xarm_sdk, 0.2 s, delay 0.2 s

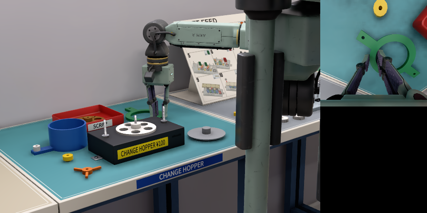R 766 96 21, 0 0 -100, 65 76 0, 21. Base. Camera -683 594 479, 91 -31 -28, -34 -94 -3
arm.set_servo_cartesian([765.7, 96.5, 20.5, 180.0, -0.1, 139.8])
arm.set_gripper_position(147)
base.move(0.0, 0.0, 0.0)

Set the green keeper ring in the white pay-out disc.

arm.set_servo_cartesian([755.4, 103.4, 60.0, 179.9, -0.1, 132.5])
arm.set_gripper_position(0)
